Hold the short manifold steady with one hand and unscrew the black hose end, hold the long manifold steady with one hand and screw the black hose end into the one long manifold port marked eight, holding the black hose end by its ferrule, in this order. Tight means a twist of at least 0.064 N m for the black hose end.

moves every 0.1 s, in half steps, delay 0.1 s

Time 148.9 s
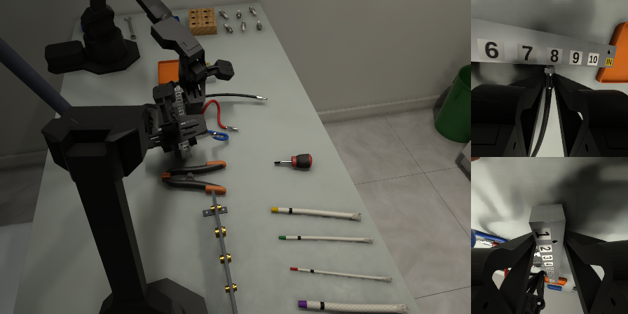C549 R466665399507590542406521472030 L465664442490594533472465590010

L506472497457510487500
L505472494438514483500
L505476494424518481500
L503476492418520481500
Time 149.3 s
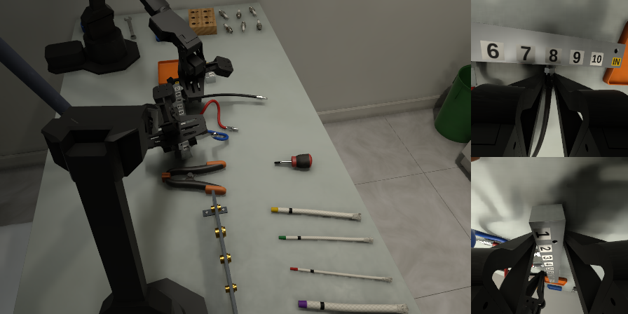C549 R466665399507590542406521472030 L465665442496600509478490597010

L501478492414520478500
L501478492414518478500
L499484494416516480500
L493492493417516485500
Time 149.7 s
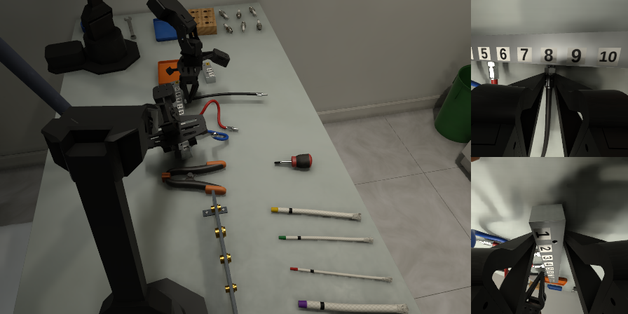C549 R466665399507590542406521472030 L464665441501595470490530595010

L491498493423514489500
L493498495433510490500
L496496496448506494500
L500496498468502496500
